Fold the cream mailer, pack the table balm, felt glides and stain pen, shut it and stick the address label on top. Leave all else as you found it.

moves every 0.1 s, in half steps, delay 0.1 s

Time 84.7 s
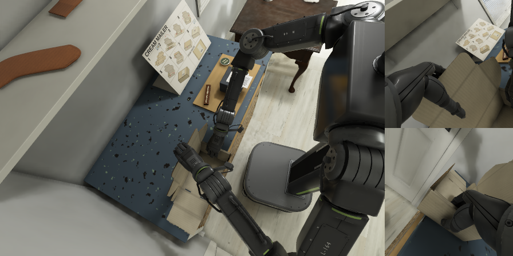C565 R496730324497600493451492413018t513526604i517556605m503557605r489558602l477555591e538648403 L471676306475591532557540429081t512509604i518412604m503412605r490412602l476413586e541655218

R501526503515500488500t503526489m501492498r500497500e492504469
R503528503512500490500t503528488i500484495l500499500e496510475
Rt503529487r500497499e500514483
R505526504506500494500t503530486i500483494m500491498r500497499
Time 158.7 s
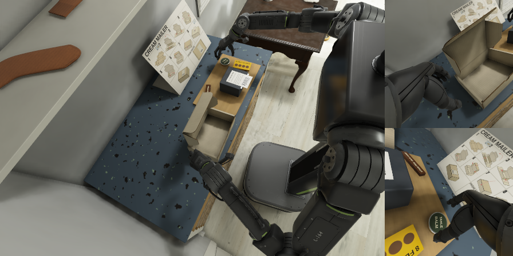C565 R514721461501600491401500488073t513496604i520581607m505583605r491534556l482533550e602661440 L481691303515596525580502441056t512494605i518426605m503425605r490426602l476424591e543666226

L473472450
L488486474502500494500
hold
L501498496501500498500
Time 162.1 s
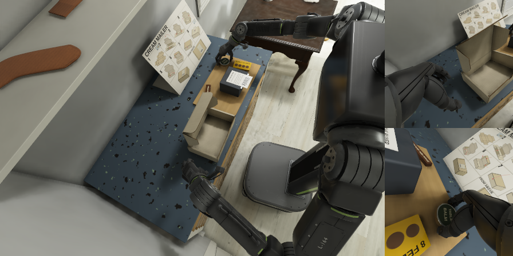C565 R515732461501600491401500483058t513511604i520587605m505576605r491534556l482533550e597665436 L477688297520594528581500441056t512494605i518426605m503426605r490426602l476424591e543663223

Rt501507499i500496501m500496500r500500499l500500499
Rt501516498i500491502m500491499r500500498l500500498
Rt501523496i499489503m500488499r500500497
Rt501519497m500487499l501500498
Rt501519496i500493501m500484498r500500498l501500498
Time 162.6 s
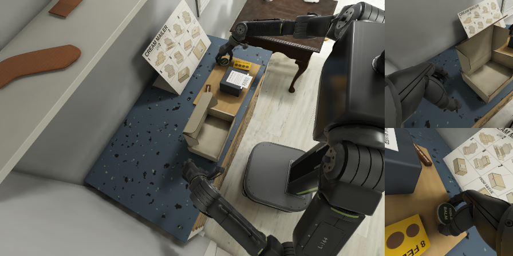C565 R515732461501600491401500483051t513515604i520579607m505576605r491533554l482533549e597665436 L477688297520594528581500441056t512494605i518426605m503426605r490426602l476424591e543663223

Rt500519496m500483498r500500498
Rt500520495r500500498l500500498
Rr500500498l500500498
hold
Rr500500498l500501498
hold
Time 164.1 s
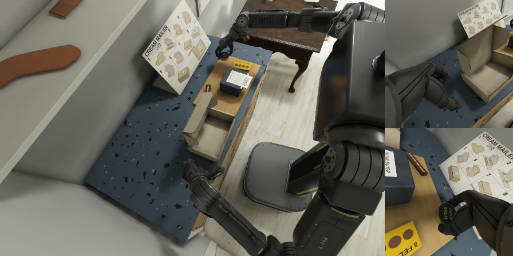C565 R515718461501600492401500483049t513515604i520578607m505576605r492535547l481535543e602660441 L477688297520594528581500441056t512494605i518426605m503426605r490426602l476424591e543663223

Rr500501499
hold
hold
R503482492502500507500
R505466485505500515500
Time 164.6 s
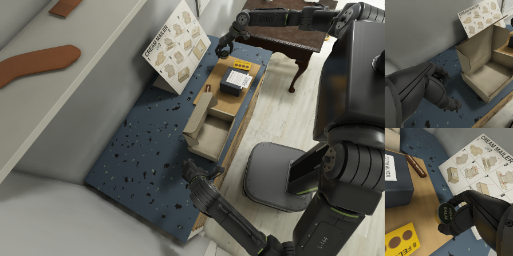C565 R515717461501600491401500483049t513515604i520578607m505576605r492536547l481535542e603659441 L477688297520594528581500441056t512494605i518426605m503426605r490426602l476424591e543663223

R510448465510500520500
R513440441513500524500
R516450408510498520500
R518468379
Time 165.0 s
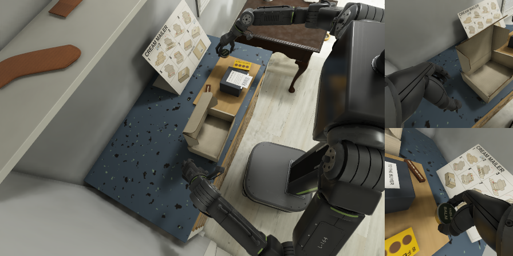C565 R515710456491600497402491483049t513515604i520578607m505576605r492536547l481535542e613656442 L477688297520594528581500441056t512494605i518426605m503426605r490426602l476424591e543663223

R519486358
R520494350499496502500 L501500498
R521498348
R521498348t499520495
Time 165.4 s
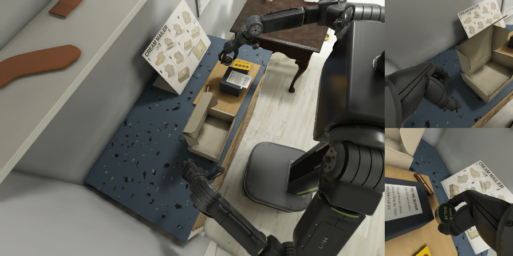C565 R518708436488599499403488482049t513515604i520578607m505576605r492536547l481535542e620656441 L477688297520594528581500441056t512494605i518426605m503426605r490426602l476424591e543663223

R521498346498496499500
R521496348
R521496348
R520498350499498502500
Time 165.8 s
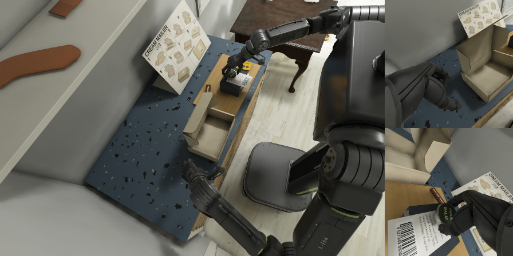C565 R520708415488599498403488480049t512515604i520577607m505576605r492536547l481535542e621662436 L477688297520594528581500441056t512494605i518426605m503426605r490426602l476424591e543663223

R515498350499498502500
R508496352499496502500
R495496354
R480496355500496500500
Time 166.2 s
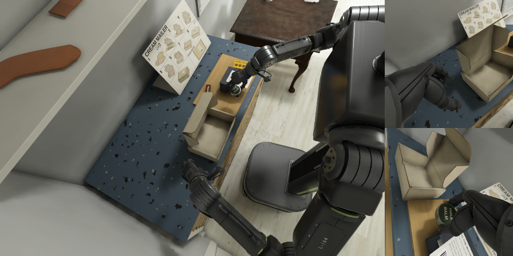C565 R523708389487599498403487479049t512515604i520577607m505576605r492536547l481535542e619677421 L477688297520594528581500441056t512494605i518426605m503426605r490426602l476424591e543663223

R464496357500496500500
R450494361500496500500
R441494364500496500500t502520496i499496500
R436494364500496500500
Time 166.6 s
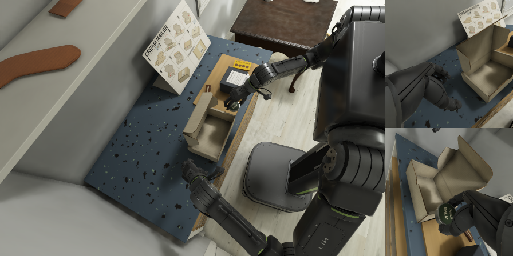C565 R517708368488599498403488477049t512515604i520577607m505576605r492536547l481535542e607687405 L477688297520594528581500441056t512494605i518426605m503426605r490426602l476424591e543663223

R434494364500496500500e399528402
R432496365e387510430
R432504376498496499500e385496448
R430516392497496497500e397490450
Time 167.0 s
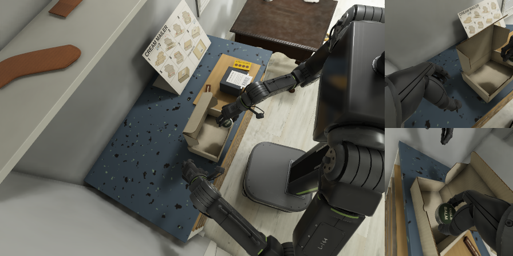C565 R506707346488599498404488476049t513515604i520577607m505576605r492536547l481535542e591690392 L477688297520594528581500441056t512494605i518426605m503426605r490426602l476424591e543663223

R430540424494496492500e417488453
R430562452493498489500e432486459
R436582477492500487500
R447594494490500486500
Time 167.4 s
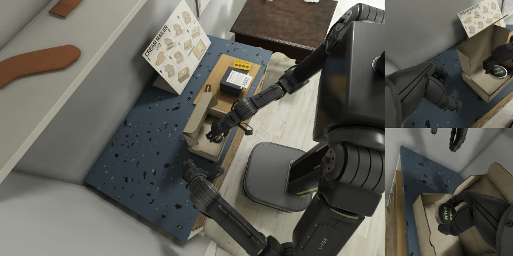C565 R495714334493600497404492474049t513515604i520577607m505576605r492536546l481535542e579688385 L477688297520594528581500441056t512494605i518426605m503426605r490426602l476424591e543663223

R463596504492500487500
R478592507491500488500
R488576509
R495560507496502494500t499515497m501487498
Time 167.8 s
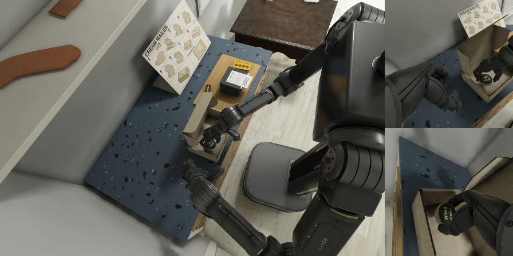C565 R489726333500600493403498474049t513515604i520577607m505576605r492536546l481535542e575687384 L477688297520594528581500441056t512494605i518426605m503426605r490426602l476424591e543663223

R500538506t500505499i500499500m500496500
Rt500499500i500501500m500501500
Rt500499500i500502500
Rt500499500i500502500m500502500
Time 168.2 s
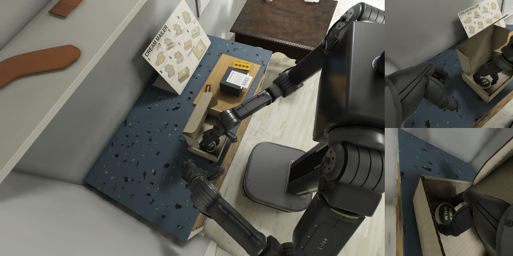C565 R489734334502600491403500475052t513513604i520578607m505577605r492536547l481535542e575687383 L477688297520594528581500441056t512494605i518426605m503426605r490426602l476424591e543663223

Rt500498500i500502500m500502500
Rt500496500i500503500m500504500
Ri500502500
Rt500492500i500502499m500501500r500499503l500499501
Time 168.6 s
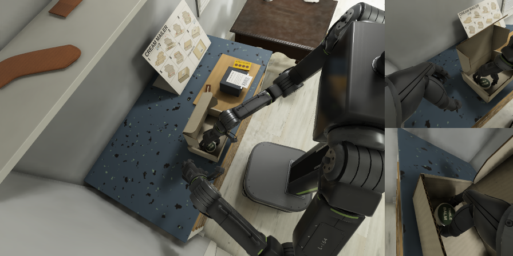C565 R489734334502600491403500475059t513509604i520582607m505581605r492536546l481535542e575687383 L477688297520594528581500441056t512494605i518426605m503426605r490426602l476424591e543663223

Rt500492500m500498500r500497504l501498504
Rm500496500r500499506l501497504
R502498501i500500499m500497500r500499503l501499505
Ri500498500r500499503
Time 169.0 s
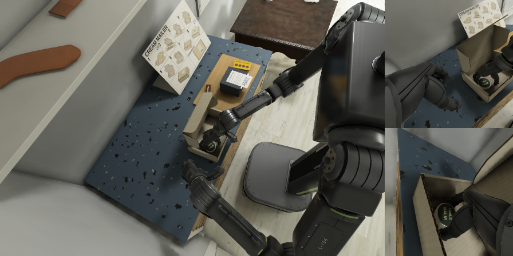C565 R489734334502600491403500475066t513502604i520583606m505578605r492534552l482533547e575687383 L477688297520594528581500441056t512494605i518426605m503426605r490426602l476424591e543663223

Ri500497500r500500502
Ri500496500r500500502l500500502
Ri500496500
Rr500500501
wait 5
R503498503
hold
hold
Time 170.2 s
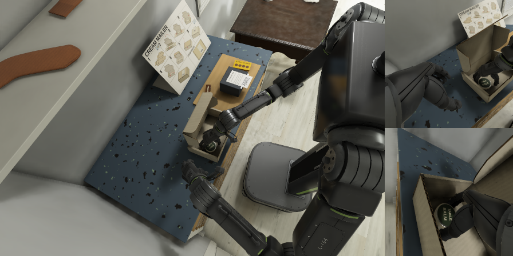C565 R489734334502600491403500475063t513502604i520578606m505578605r492533555l482533550e575687383 L477688297520594528581500441056t512494605i518426605m503426605r490426602l476424591e543663223

hold
hold
R502478501502500507500
R504454501506500513500
R504416499511500523500
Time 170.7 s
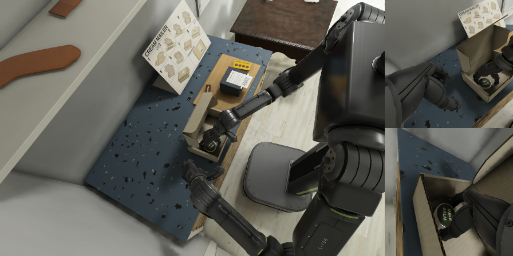C565 R489733334501600492403499475063t513502604i520577606m505578605r492533555l482533550e575687383 L477688297520594528581500441056t512494605i518426605m503426605r490426602l476424591e543663223

R509388499514500531500
R527378497518500538500r500500501
R550386497519500541500
R576408508520496539500
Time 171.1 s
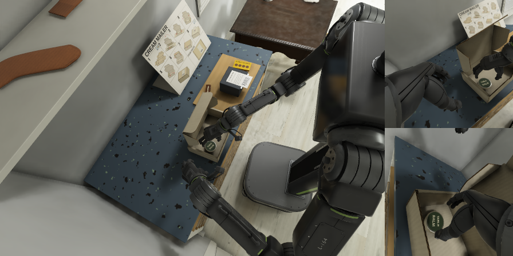C565 R490717334485599500405485474063t513501604i520577606m505578605r492533555l482533550e580689385 L477688297520594528581500441056t512494605i518426605m503426605r490426602l476424591e543663223

R591430524518492534500t500499500i500501500e577512551
R594458557516484521500e575500588
R590478587516478510500m500501500e569484621
R583494613515472501500t500499500
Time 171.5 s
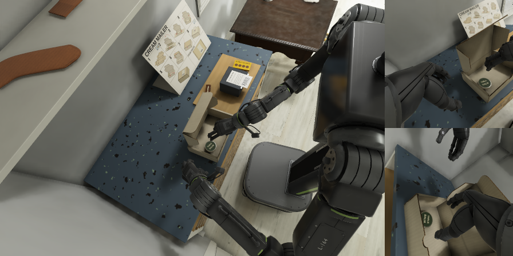C565 R501707337469595507409473469064t513501604i520578606m505578605r492533556l482533550e589690391 L477688296520594528581500441056t512494605i518426605m503426605r490426602l476424591e543663223

R581500625514470497500i500501500
R579502630513468494500
R578502632511468493500t500499500m500501500
R573504633510466491500
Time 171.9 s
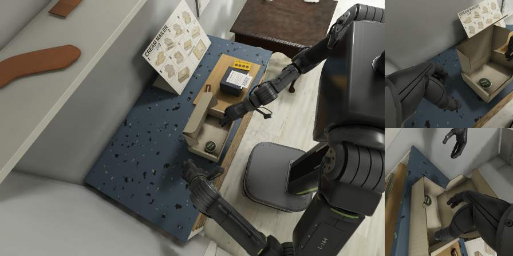C565 R514706357468594509416476452066t513500604i520579606m505579605r492533556l482533550e602681419 L477688297520594528581500441056t512494605i518426605m503426605r490426602l476424591e543663223

R568504637510468491500t500499500i500501500
R560502641507466488500
R550502644504468484500m500501500
R541500646500468481500
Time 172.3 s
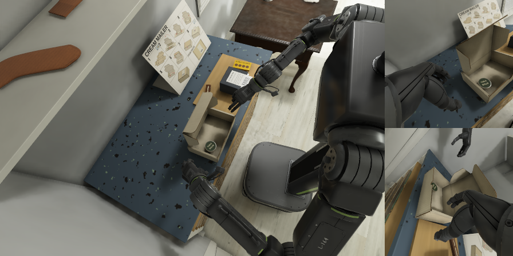C565 R524707377471595508425482436068t513499604i520580606m505579605r492533556l482533550e610659440 L477688297520594528581500441056t512494605i518426605m503426605r490426602l476424591e543663223

R533500652499470478500t500499500i500501500
R525498656498470476500
R522496659496472475500m500501500
R517494659495472477500
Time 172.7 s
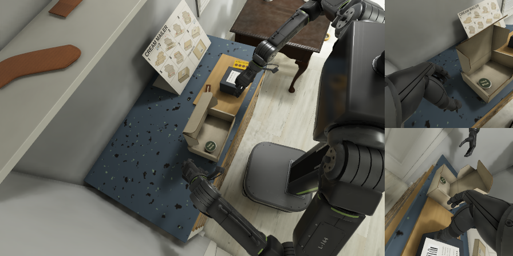C565 R530708399481598505436491423070t513498604i520581606m505580605r492533556l482533550e612638451 L477688297520594528581500441056t512494605i518426605m503426605r490426602l476424591e543663223

R517494655493472478500
R517494653493470478500
R519494649493468478500t500499500i500501500m500501500
R519496647494468476500
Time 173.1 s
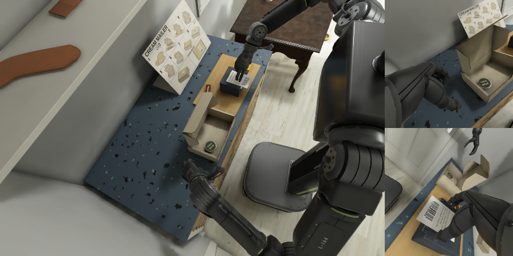C565 R533708423494600500448497415070t513498604i520581606m505581605r492533556l482533550e612634452 L477688297520594528581500441056t512494605i518426605m503426605r490426602l476424591e543663223

R519504643495468477500
R517526625496474482500
R517554602497480486500
R514568569
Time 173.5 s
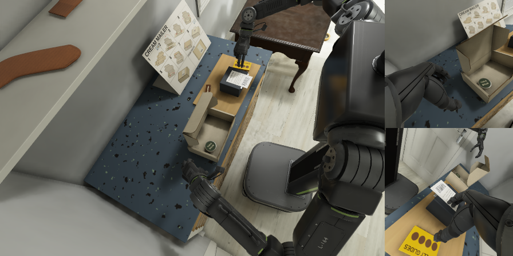C565 R536710444505600497462499407072t513497604i520582606m505582605r492533556l482533550e605639451 L477688297520594528581500441056t512494605i518426605m503426605r490426602l476424591e543663223

R510570542502494494500
R506550519
R504530508
hold
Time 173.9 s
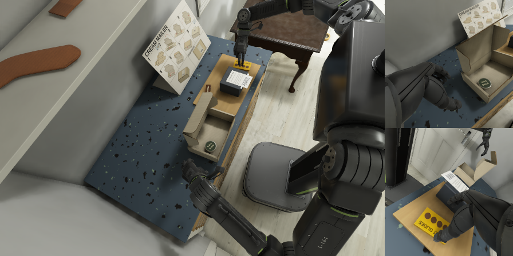C565 R538720451508600496466499406072t513497604i520582606m505582605r492533556l482533550e600645449 L477688297520594528581500441056t512494605i518426605m503426605r490426602l476424591e543663223

hold
hold
hold
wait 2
R501498498
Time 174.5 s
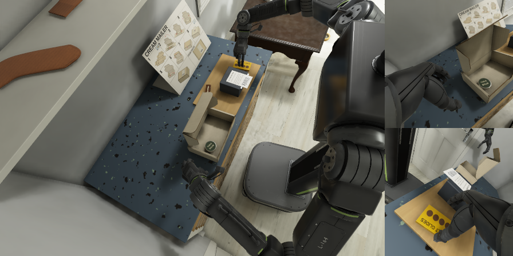C565 R538721452508600497466500406072t513497604i520582606m505582605r492533556l482533550e600645449 L477688297520594528581500441056t512494605i518426605m503426605r490426602l476424591e543663223

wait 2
R503520499500502500500
R502542501500504500500
R501558503
R502558501
R502548501
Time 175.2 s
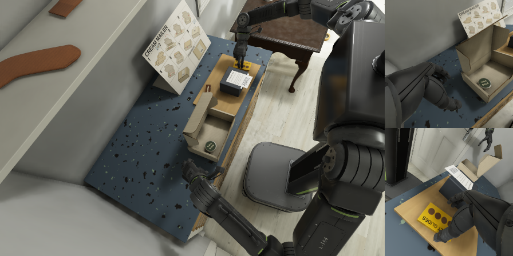C565 R538727452508600497464500407072t513497604i520582606m505582605r492533556l482533550e597649447 L477688297520594528581500441056t512494605i518426605m503426605r490426602l476424591e543663223

R503534499
R503520499
hold
hold
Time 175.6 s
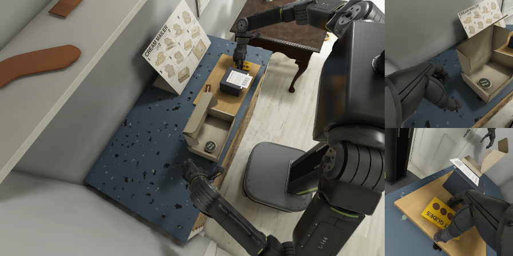C565 R538732452508600497464500407072t513497604i520582606m505582605r492533556l482533550e595652445 L477688297520594528581500441056t512494605i518426605m503426605r490426602l476424591e543663223

R501500498t500503500i500498500m500497500
Rt500506500i500496500m500495500
hold
Rt500505500i500497500m500495500
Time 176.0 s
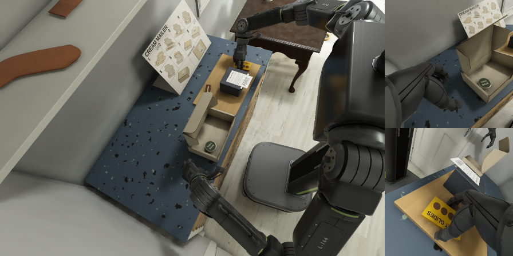C565 R538732452508600497464500407065t513501604i520579606m505580605r492533556l482533550e595652445 L477688297520594528581500441056t512494605i518426605m503426605r490426602l476424591e543663223

Rt500505500i500497500m500495500
Rt500505500i500497500m500495500
Rt500505500i500497500m500495500
Rt500505500i500497500m500495500
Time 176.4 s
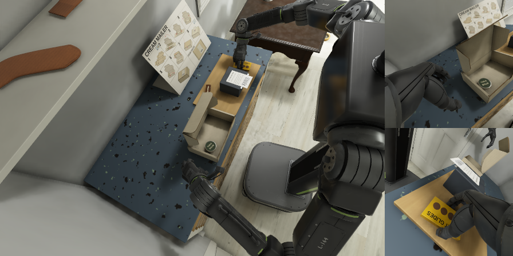C565 R538732452508600497464500407056t513507604i520575606m505575605r492533556l482533550e595652445 L477688297520594528581500441056t512494605i518426605m503426605r490426602l476424591e543663223

Rt500505500i500497500m500495500
Rt500499500i500497500m500498500
Rt500504500i500499500m500498500
Rt501513499i500495500m500494500r500501498l500500498
Rt501523497i499492500m500490499r500500497
Rt501523496i499490499m500488498
Rt501522496i499488499m500486498r500500498l501500498
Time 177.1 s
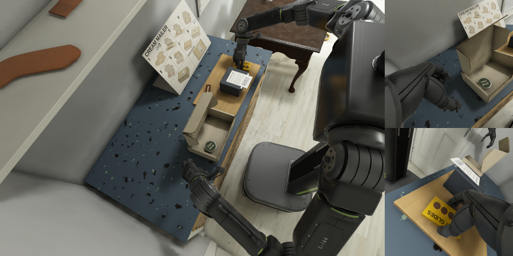C565 R538732452508600497464500407050t513511605i520573606m505574605r492534554l482533549e595652445 L477688297520594528581500441056t512494605i518426605m503426605r490426602l476424591e543663223

Ri499487499r500500498
Rr500500498l501500498
Rt502522496r500500498l500500498
hold
Rr500500498l500500498
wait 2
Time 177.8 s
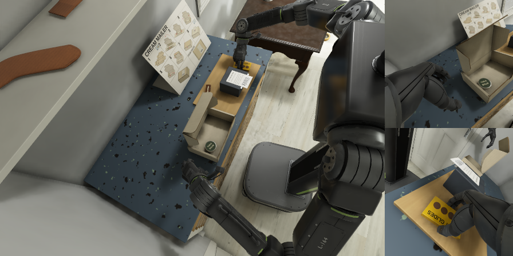C565 R538732452508600497464500407049t513511605i520572605m505573605r492533549l482533544e595652445 L477688297520594528581500441056t512494605i518426605m503426605r490426602l476424591e543663223

R502498501r499501499l500501499
R502486501
R502470501e509478512
R503444499e520462520
R503422499t501523495r500501499l500501499
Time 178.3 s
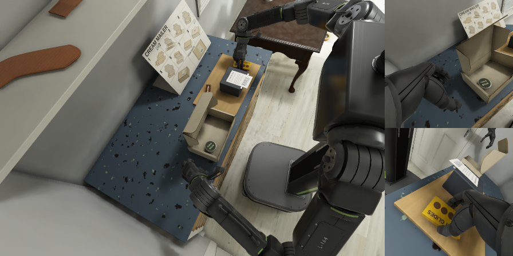C565 R538729452508600497464500407049t513511605i520572605m505572605r491534548l482534544e596649446 L477688297520594528581500441056t512494605i518426605m503426605r490426602l476424591e543663223

R503422497
R501434498
R501458498
hold
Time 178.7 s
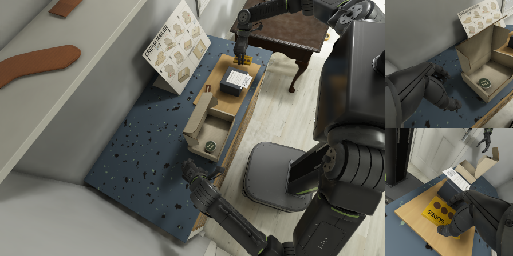C565 R538718452508600497464500407049t513511604i520572605m505572605r492535547l482535543e600643449 L478688297520594528581500441056t512494605i518426605m503426605r490426602l476424591e543662223

hold
hold
hold
R503492497502500507500
R505486493505500515500
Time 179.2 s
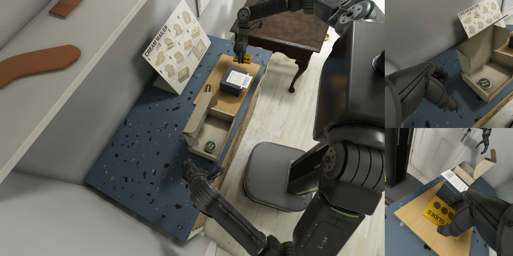C565 R537717452508600497464500407049t513511604i520572605m505572605r492535547l482535543e601643450 L477688297520594528581500441056t512494605i518426605m503426605r490426602l476424591e543663223

R506474489512500526500
R505466485517502536500
R504460478519504541500
R502460471517506542500
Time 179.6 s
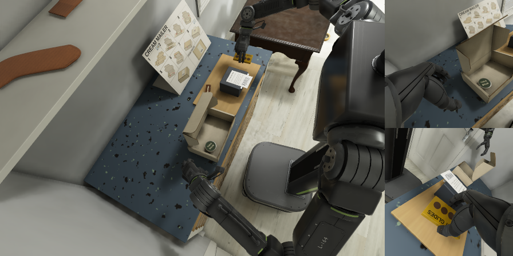C565 R537715451497600502464501407049t513511604i520572605m505572605r492535547l482535543e607639451 L477688297520594528581500441056t512494605i518426605m503426605r490426602l476424591e543662223

R498464457512512538500
R496472441507518532500
R492480423499528525500
R487488406493536519500
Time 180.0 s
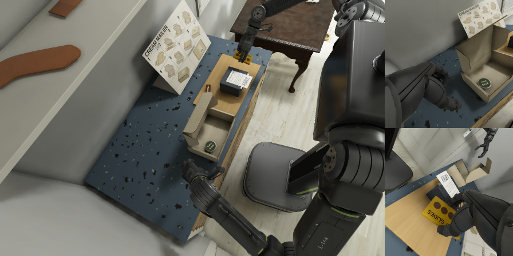C565 R536709445476596512457500410049t513511604i520572605m505572605r492535547l482535543e618628452 L477688297520594528581500441056t512494605i518426605m503426605r490426602l476424591e543663223

R484494392486542514500
R484496386483546511500
R484496392482542508500
R485496401484538509500
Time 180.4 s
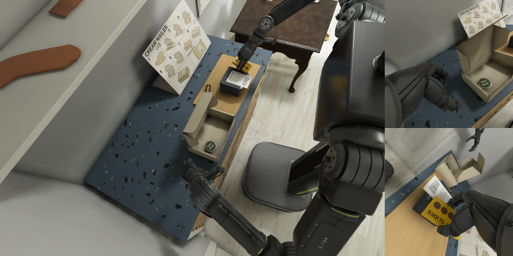C565 R534708430472595513438493422049t513511604i520572605m505572605r492535547l482535543e619627452 L477688297520594528581500441056t512494605i518426605m503426605r490426602l476424591e543663223

R484496407484532509500
R484496403484534509500
R482496396481536510500
R480496391481542510500
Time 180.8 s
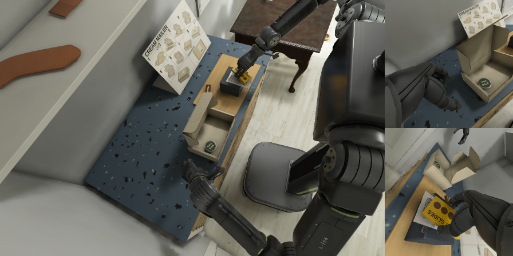C565 R531708415471595510426484435049t513511604i520572605m505572605r492535547l482535543e619633451 L477688297520594528581500441056t512494605i518426605m503426605r490426602l476424591e543663223

R479494388483548513500
R479494388483552511500
R479494388483552511500
R476496389481552510500t500523496i500489500r500501499
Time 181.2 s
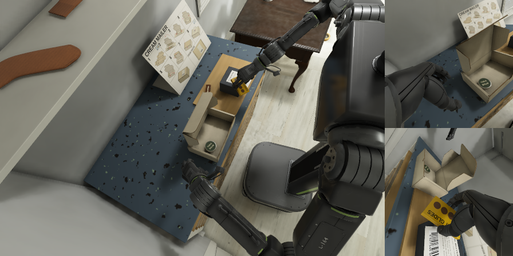C565 R528708397468594508414475456049t513511604i520572605m505572605r492535547l482535543e623656440 L477688297520594528581500441056t512494605i518426605m503426605r490426602l476424591e543663223

R473496391481550510500
R466496392481550510500
R461496395482550508500
R456496397482548508500
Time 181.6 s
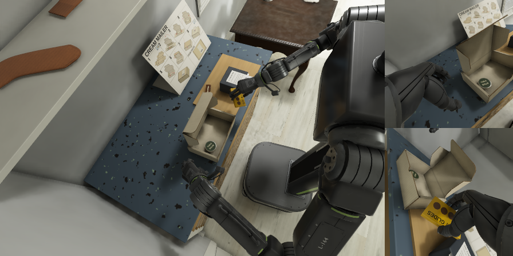C565 R523708380465594508407467483049t512511605i520572606m506572605r492536547l482535543e624679416 L477688297520594528581500441056t512494605i518426605m503426605r490426602l476424591e543663223

R453496400482548508500
R450496401482548508500
R449496405482548508500e452544338
R446504413482542502500t503523495e435530379
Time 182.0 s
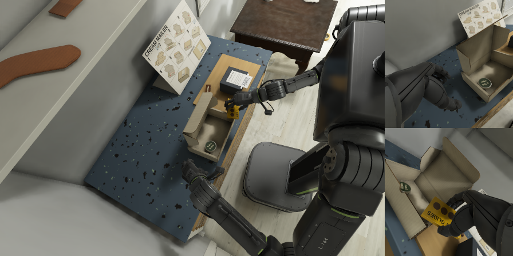C565 R516708365464593508408463511049t512511605i520572606m506572605r492536547l482535543e620690388 L477688297520594528581500441056t512494605i518426605m503426605r490426602l476424591e542663223

R443518428482536496500e424518409
R439538451482526485500e418512432
R437558473480516474500
R440572489480508467500
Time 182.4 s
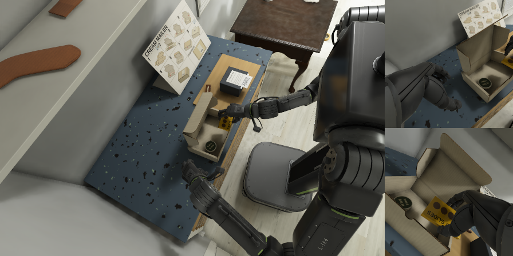C565 R507711354468595506411468532049t513511604i520572606m506572605r492536547l482535543e607693375 L477688297520594528581500441056t512494605i518426605m503426605r490426602l476424591e542663223

R447580500481504464500
R461584503482500466500
R473584503486500469500e440496519
R485574505487500476500e453496530
